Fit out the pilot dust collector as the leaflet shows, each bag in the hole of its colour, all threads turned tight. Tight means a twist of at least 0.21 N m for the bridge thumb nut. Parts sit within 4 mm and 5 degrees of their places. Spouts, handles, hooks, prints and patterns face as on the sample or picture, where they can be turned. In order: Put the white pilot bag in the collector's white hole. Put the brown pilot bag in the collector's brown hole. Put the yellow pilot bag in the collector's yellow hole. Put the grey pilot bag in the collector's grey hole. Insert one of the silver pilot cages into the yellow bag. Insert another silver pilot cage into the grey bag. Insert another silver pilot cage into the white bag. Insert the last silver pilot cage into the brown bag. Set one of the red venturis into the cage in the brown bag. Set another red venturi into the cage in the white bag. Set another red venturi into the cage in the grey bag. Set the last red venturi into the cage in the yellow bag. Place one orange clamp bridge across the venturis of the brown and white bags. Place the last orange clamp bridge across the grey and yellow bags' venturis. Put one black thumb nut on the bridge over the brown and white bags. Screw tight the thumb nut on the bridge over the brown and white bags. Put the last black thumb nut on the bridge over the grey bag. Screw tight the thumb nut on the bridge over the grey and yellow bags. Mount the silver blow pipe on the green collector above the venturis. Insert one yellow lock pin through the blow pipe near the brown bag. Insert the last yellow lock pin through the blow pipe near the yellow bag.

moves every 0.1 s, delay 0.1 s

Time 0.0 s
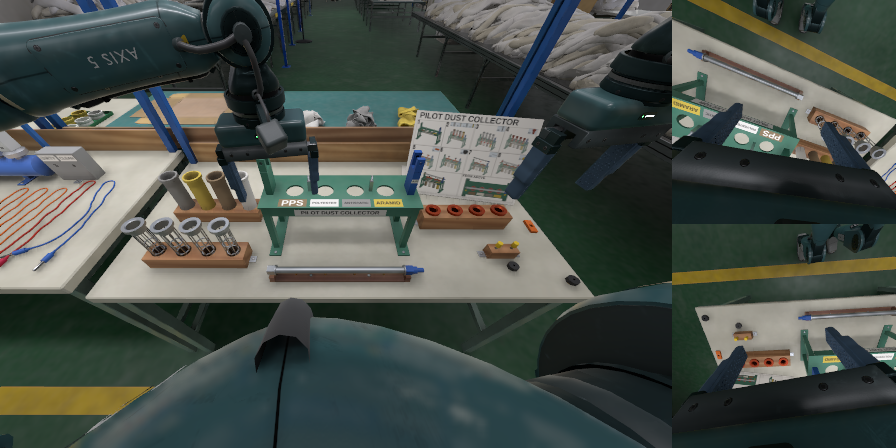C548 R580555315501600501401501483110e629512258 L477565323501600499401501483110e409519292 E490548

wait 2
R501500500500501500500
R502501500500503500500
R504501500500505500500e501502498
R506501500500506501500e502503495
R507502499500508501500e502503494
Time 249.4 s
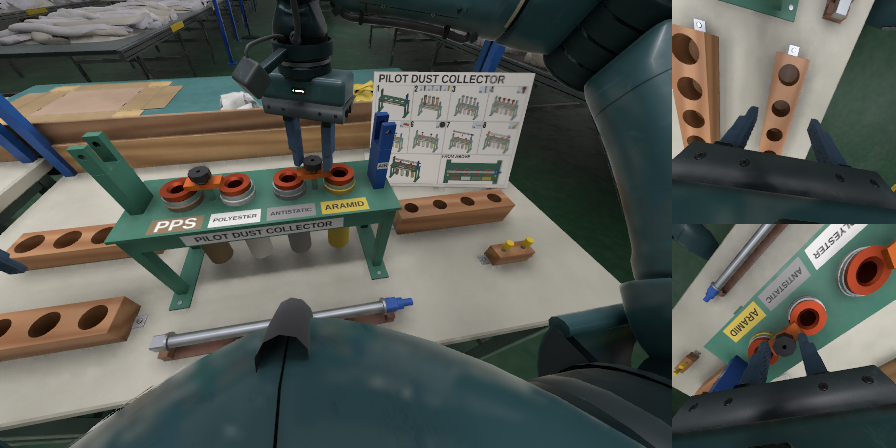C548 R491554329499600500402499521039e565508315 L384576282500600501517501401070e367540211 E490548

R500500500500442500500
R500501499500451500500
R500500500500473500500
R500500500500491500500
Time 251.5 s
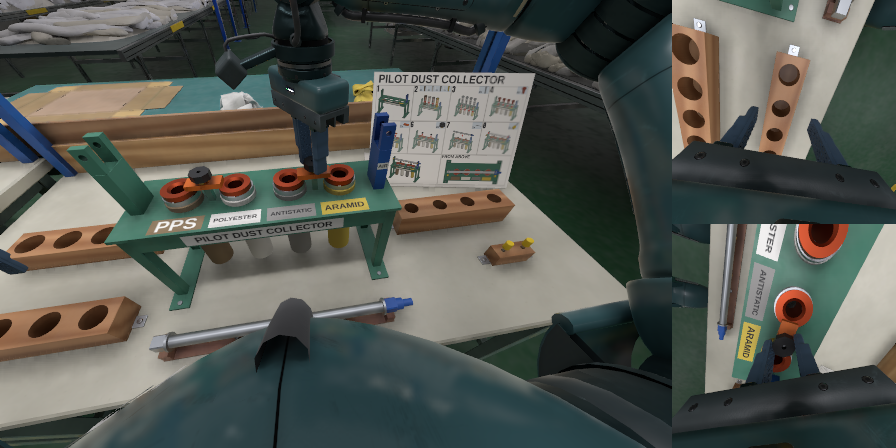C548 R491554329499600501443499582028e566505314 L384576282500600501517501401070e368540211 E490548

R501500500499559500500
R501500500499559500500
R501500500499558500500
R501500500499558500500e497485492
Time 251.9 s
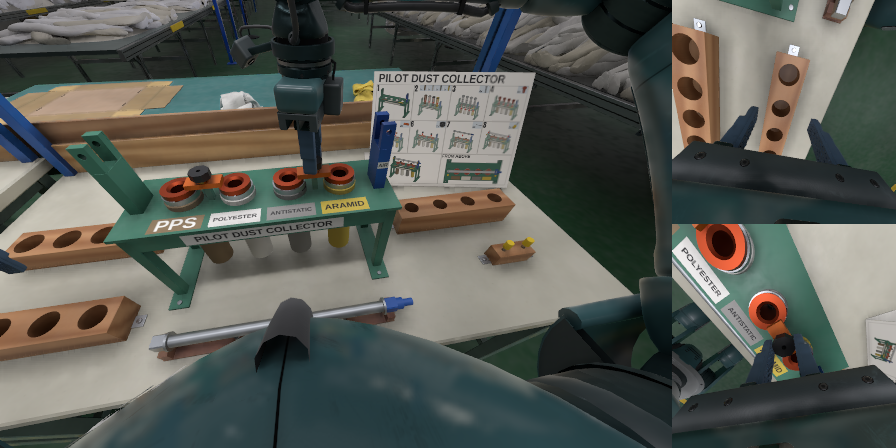C548 R491554329499600501523499597028e565500311 L384576282500600501517501401070e368540211 E490548

R501500500499559500500
R501500500499558500500
R500500500499558501500
R500500500499559501500
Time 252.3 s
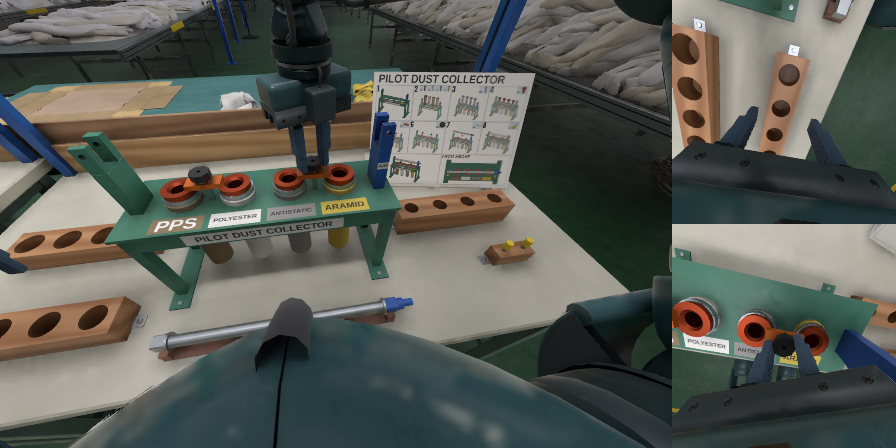C548 R491554329500600501588500548028e564494308 L384576282500600501517501401070e368540211 E490548

R500500500499559501500e495484488
R500499500499558501500
R500499500500558501500
R500499500500558500500
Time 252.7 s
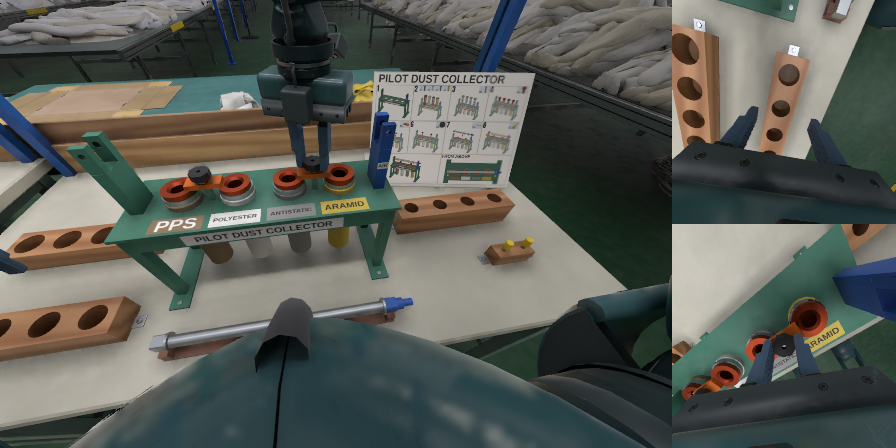C548 R492554329499600500594501466028e562488303 L384576282500600501517501401070e368540211 E490548

R500499500500557500500
R500499500500557500500
R500499500500558500500e488483483
R500499500500558500500
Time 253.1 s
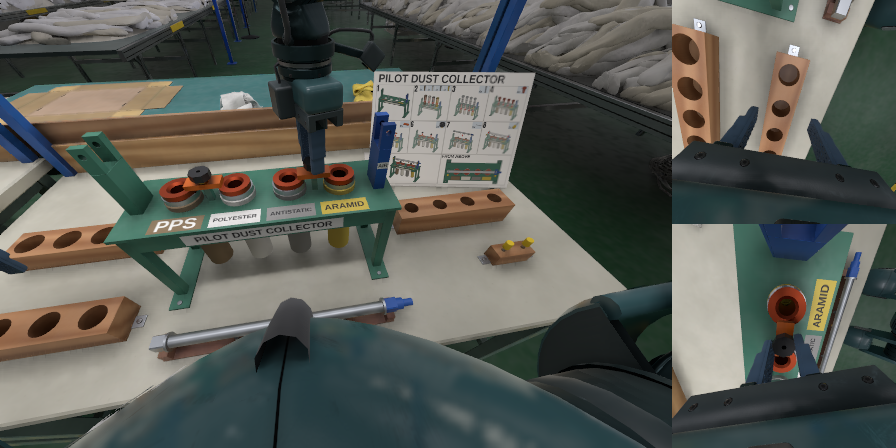C548 R492554329499600500538501407028e559482298 L384576282500600501517501401070e367540211 E490548

R499499500499549500500
R499499500499528500500
hold
hold
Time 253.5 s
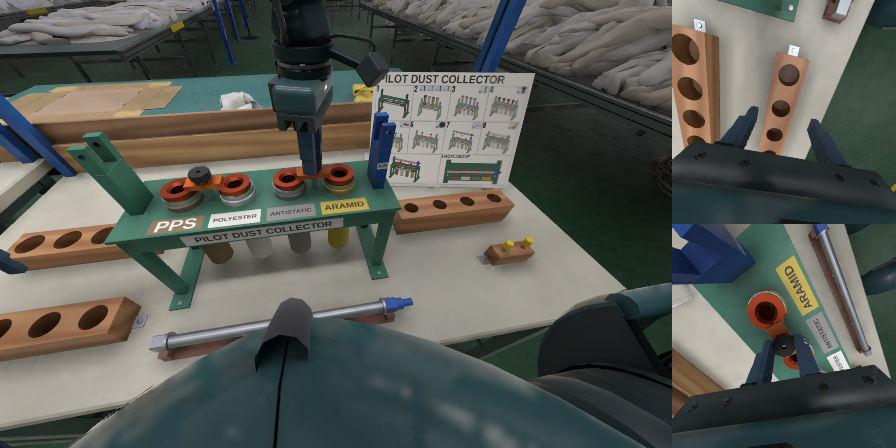C548 R492555329499600501483501402028e554477292 L384576282500600501517501401070e367540211 E490548

R500499500500499500511
hold
hold
hold
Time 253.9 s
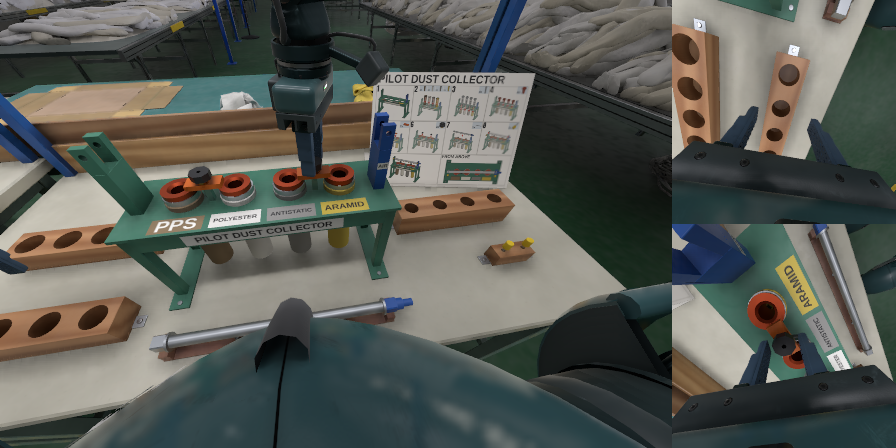C548 R492554329499600501483501401039e554477292 L384576282500600501517501401070e367540211 E490548

R500501500499498500500
R500501500500481500500
R500500500500459500500
R500500499500446500500
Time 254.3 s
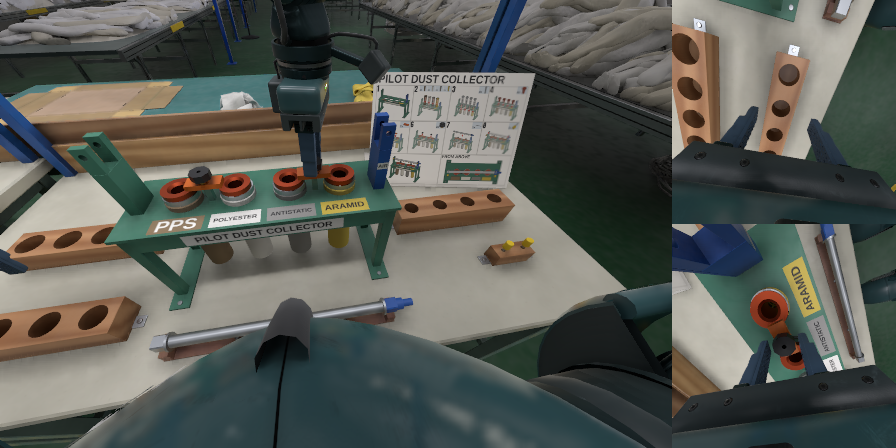C548 R492554329499600501502501400039e555478293 L384576282500600501517501401070e368540211 E490548

R500500500500443500500
R500500500500443500500
R500500500501443500500e508514512
R500500500501443500500
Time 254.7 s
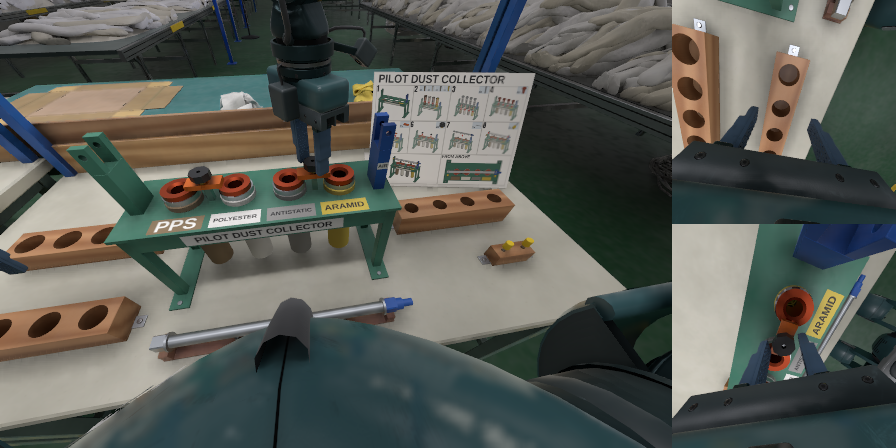C548 R491554329499600500575501434039e560484300 L384576282500600501517501401070e367540211 E490548

R500500500500443500500
R501500501500443500500
R501500500500443500500e506513510
R500500500500442500500
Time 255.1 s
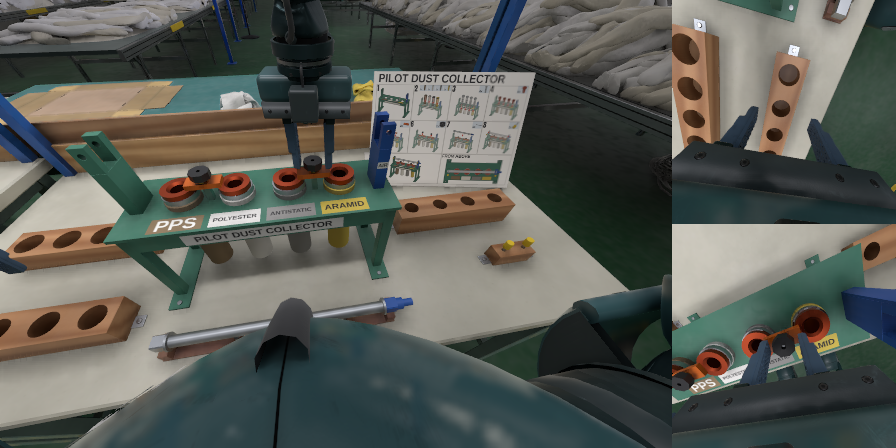C548 R492554329499600501599500511039e563491305 L384576282500600501517501401070e367540211 E490548

R499500500500443500500
R500501500500443501500e503513508
R500500500500443501500
R500500500500443500500
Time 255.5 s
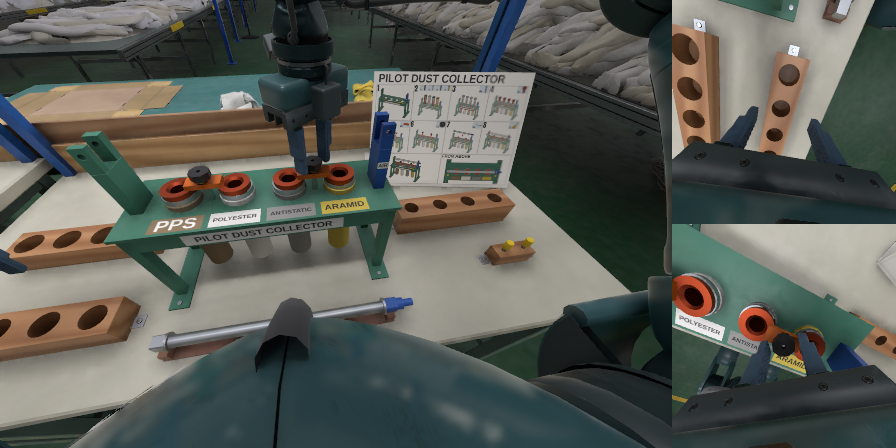C548 R492554329499600500558500581039e565496309 L384576282500600501517501401070e367540211 E490548

R500500500500442500500
R500500500500442500500e501511506
R500500500500443500500
R500500500500443500500
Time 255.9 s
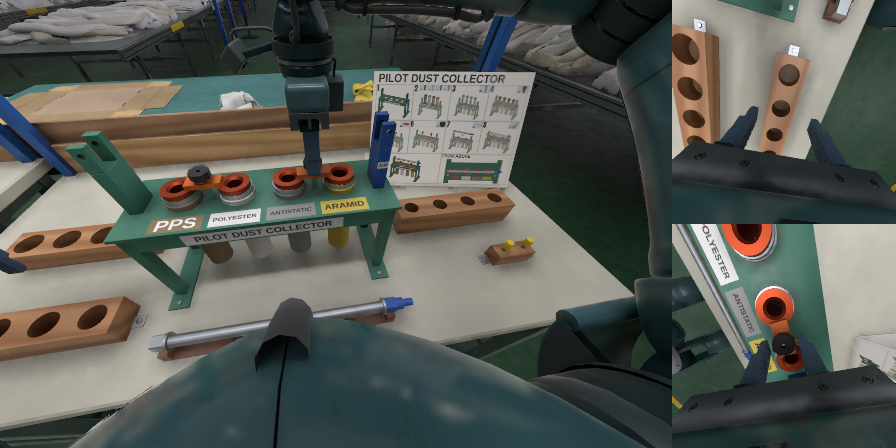C548 R491554329499600500479500598039e565502312 L384576282500600501517501401070e367540211 E490548

R500501500500443500500
R500500500500442500500e502509504
R500500500500442500500
R500500500500443500500
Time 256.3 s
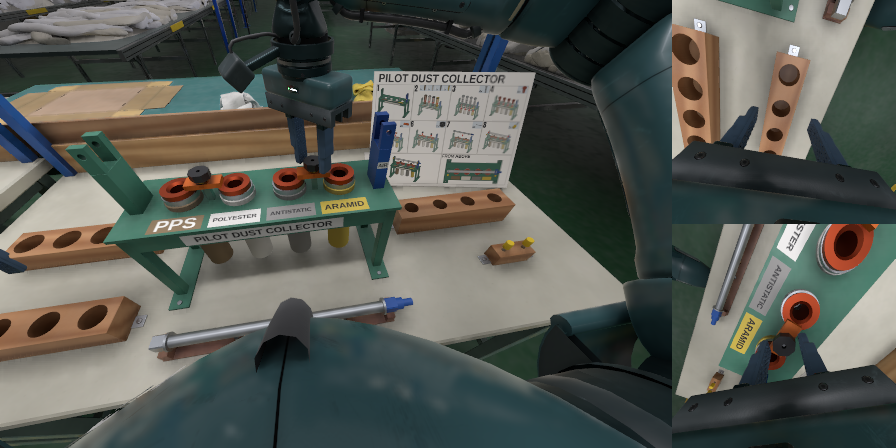C548 R491554329499600500413499549039e565507315 L384576282500600501517501401070e367540211 E490548

R500500500500443500500
R500500500500443500500e500508503
R500500500500445500500
R500500500500461500500
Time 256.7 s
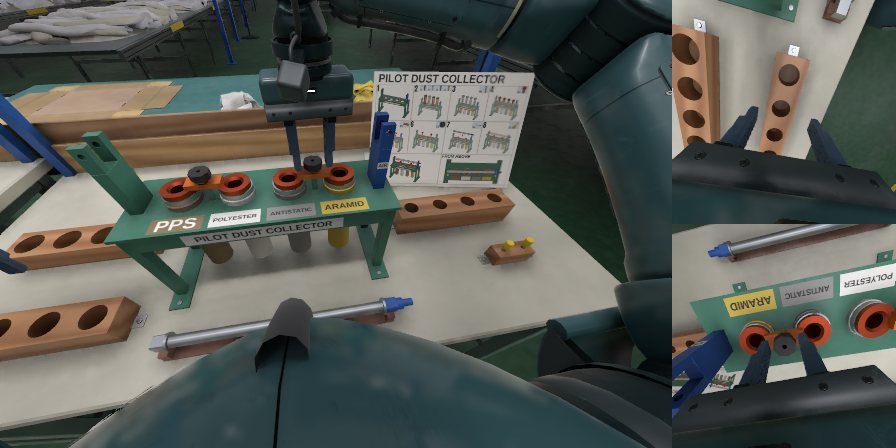C548 R491554329499600500405500469039e565511317 L384576282500600501517501401070e367540211 E490548

R500500500500484500500
R500500500
R500500500500500500481
hold
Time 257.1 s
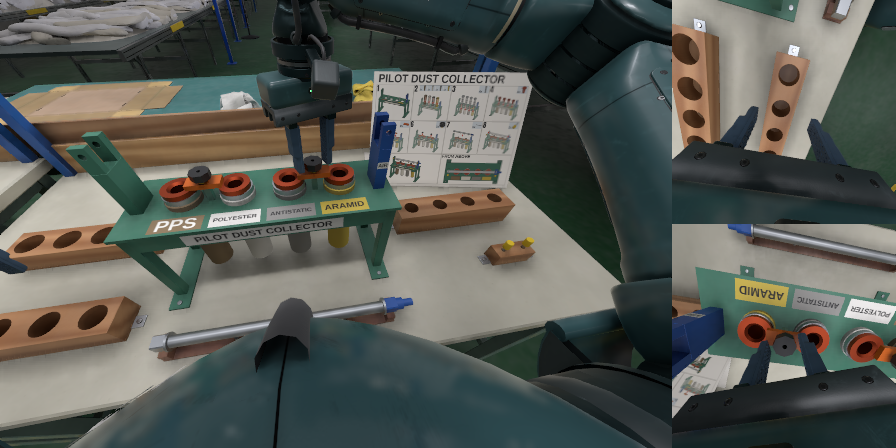C548 R491554329499600500415500447038e565513317 L384576282500600501517501401070e367540211 E490548

hold
hold
R501500500500502500500
R501500500500519500500
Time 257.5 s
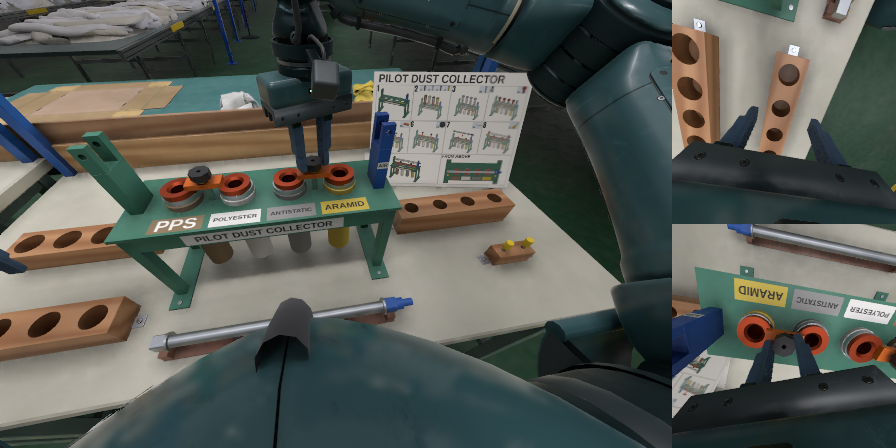C548 R491554329499600500415499447029e565513317 L384576282500600501517501401070e368540211 E490548

R501500500500541500500
R501500500500554500500
R501500500500558500500e502488495
R501500500500558500500
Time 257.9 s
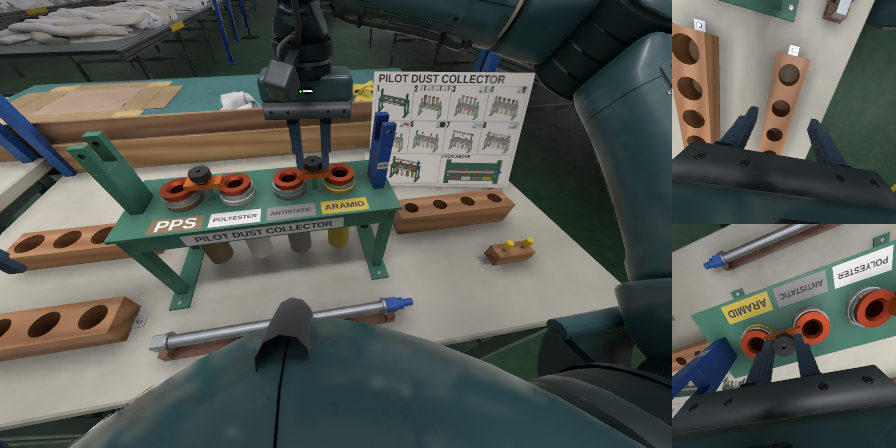C548 R491554329499600500400499503029e565511317 L384576282500600501517501401070e368540211 E490548

R501500500500558500500
R501500500500558500500
R501500500500559500500e500487494
R501500500500559500500
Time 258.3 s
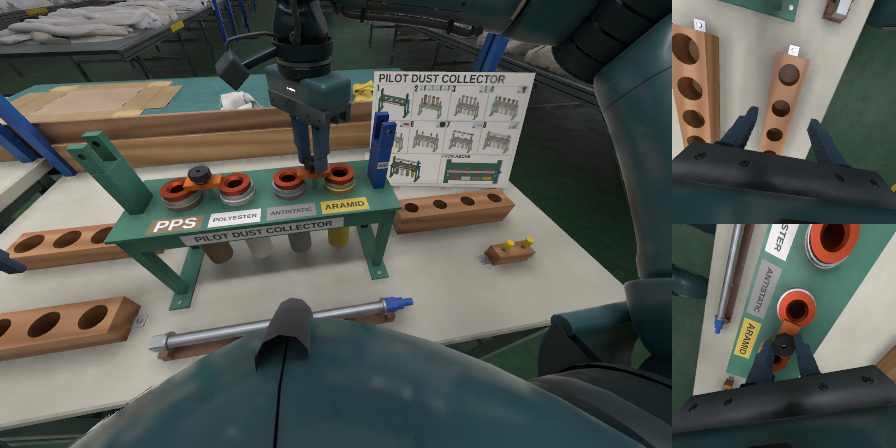C548 R491554329499600501435499576029e565506315 L384576282500600501517501401070e368540211 E490548

R501500500499558500500
R501500500499558500500
R501500500499559500500e499485492
R501500500499559500500
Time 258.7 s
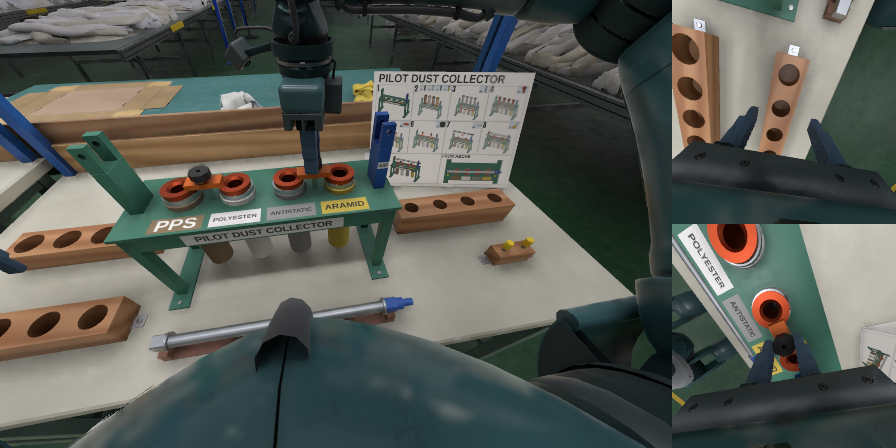C548 R491554329499600501513499599029e565501312 L384576282500600501517501401070e368540211 E490548

R501500500499558500500
R501500500499558500500
R501500500499558500500
R500500500499559500500e497484489
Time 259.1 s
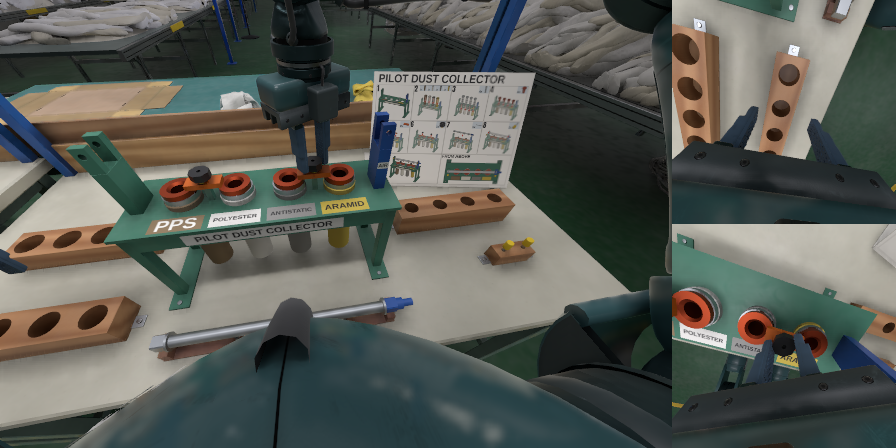C548 R491554329500600501582500557029e564496309 L384576282500600501517501401070e368540211 E490548

R500500500499558501500
R500500500499558501500
R500500500500557500500
R500500500500558500500
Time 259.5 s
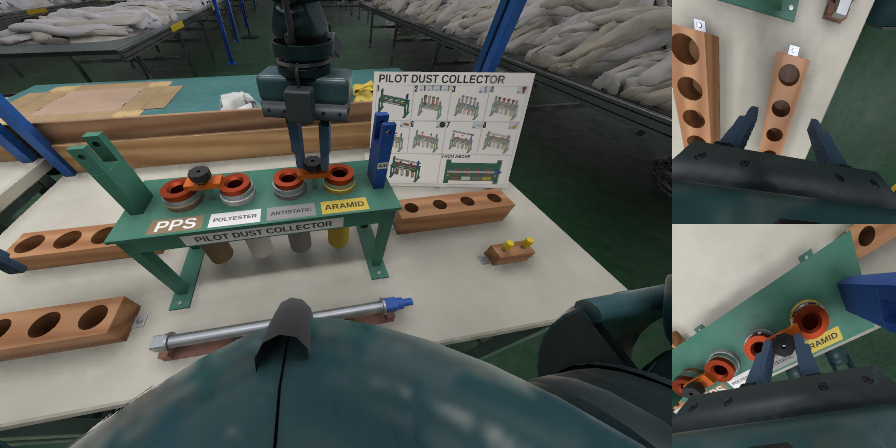C548 R491554329499600500597501476029e562489305 L384576282500600501517501401070e367540211 E490548

R500500500500557500500
R500500500500558500500e491483484
R500500500500558500500
R500500500500558500500
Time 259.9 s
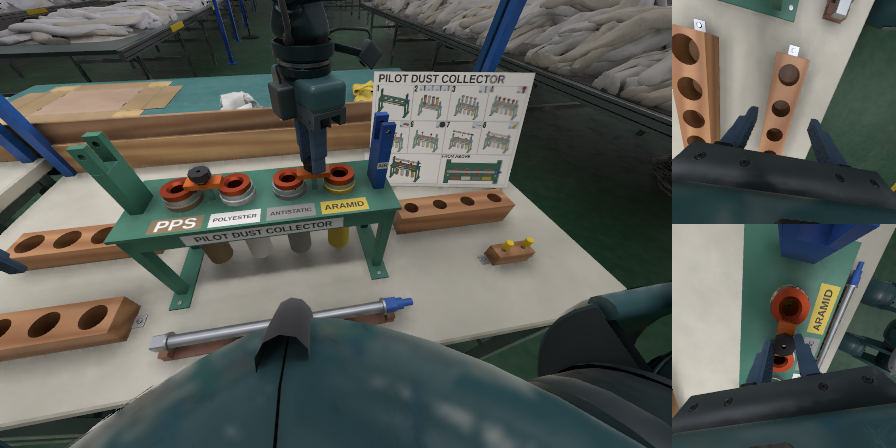C548 R491554329499600501547501412029e559483299 L384576282500600501517501401070e367540211 E490548

R500500500499556500500
R499499500499539500500
R499499500499517500500
hold
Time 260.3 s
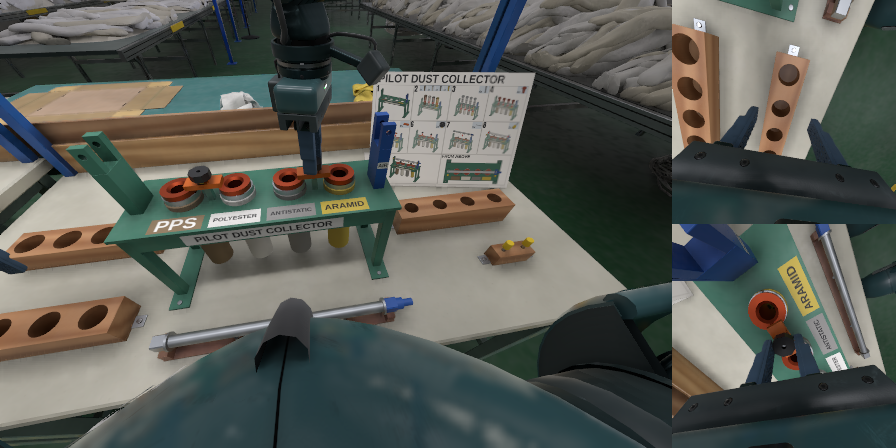C548 R492554329499600501484501401029e555478293 L384576282500600501517501401070e367540211 E490548

hold
R500499500499500500510
hold
hold
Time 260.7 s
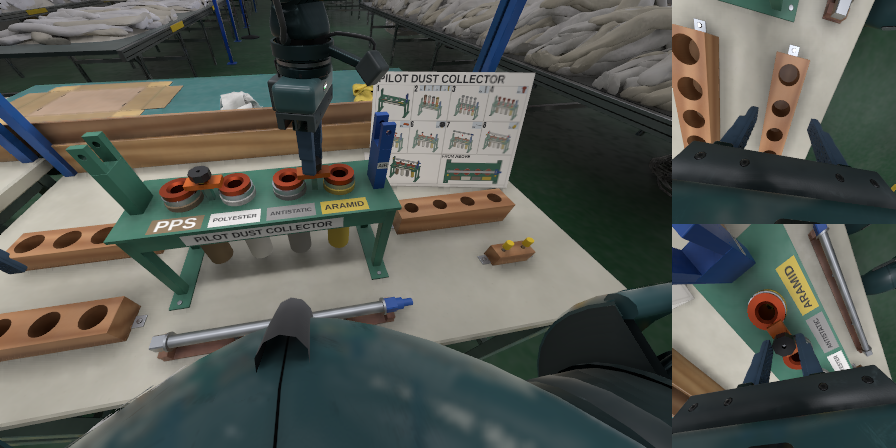C548 R492554329500600501483501401038e555478293 L384576282500600501517501401070e367540211 E490548

hold
R500501500500492500500
R500500500500472500500
R500500500500454500500
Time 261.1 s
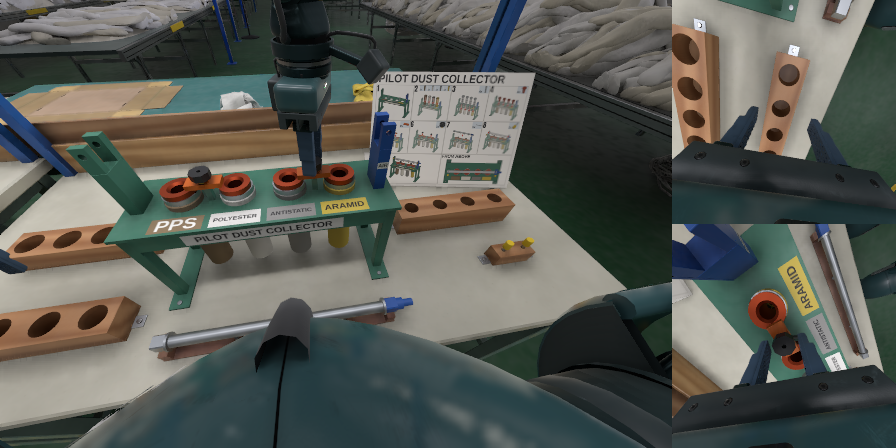C548 R492554329500600500493500400039e555478293 L384576282500600501517501401070e367540211 E490548

R500500500500448501500
R500500500501455501500
R500500500501474500500
hold
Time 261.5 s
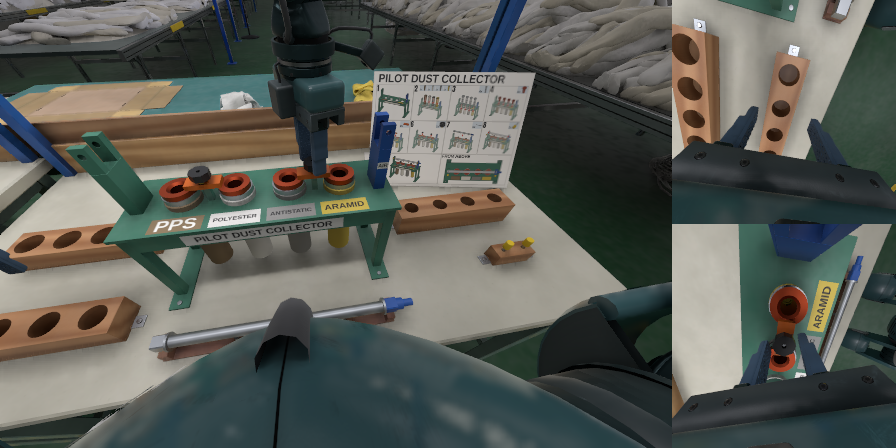C548 R491554329499600501556501417039e560483299 L384576282500600501517501401070e367540211 E490548

hold
R500500500500500500482
hold
hold
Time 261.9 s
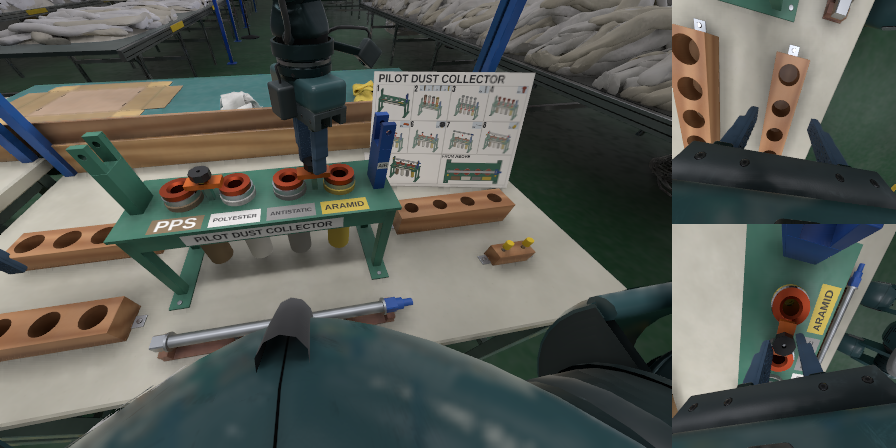C548 R491554329499600501558501419030e560484299 L384576282500600501517501401070e367540211 E490548

hold
R500500500500507500500
R500500500499523500500
R500500500499530500490e493490490
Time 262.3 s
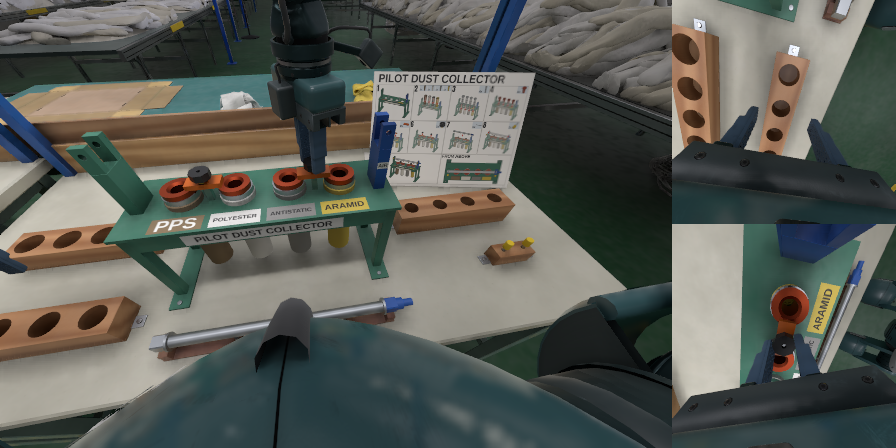C548 R491554329499600501552501415029e560483299 L384576282500600501517501401070e367540211 E490548

R500500500499520500500
hold
hold
hold
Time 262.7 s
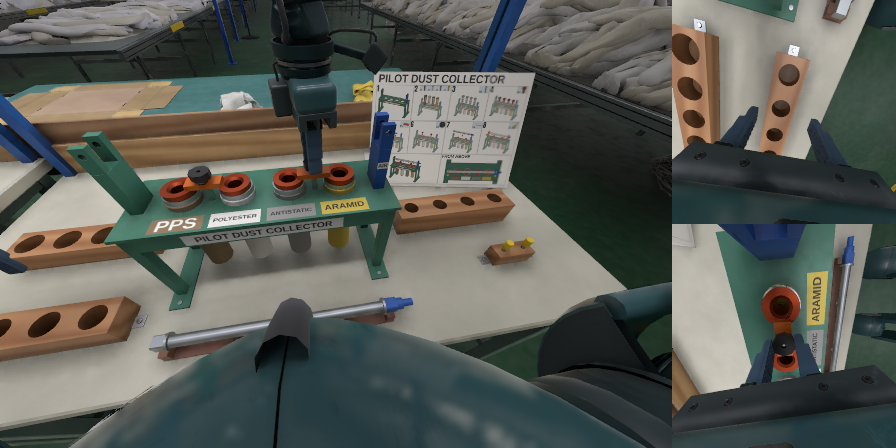C548 R491554329499600501531501405029e558481296 L384576282500600501517501401070e367540211 E490548

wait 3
R500501500
hold
hold
R500501500500501500510
hold
hold
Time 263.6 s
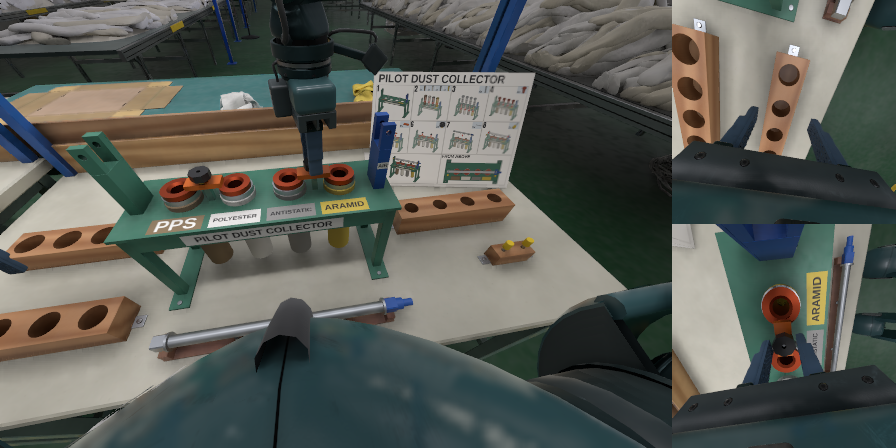C548 R491554329500600501531501405038e557481296 L384576282500600501517501401070e367540211 E490548

hold
R500500500499492500500
R500500500500472500500
R500500500500454500500
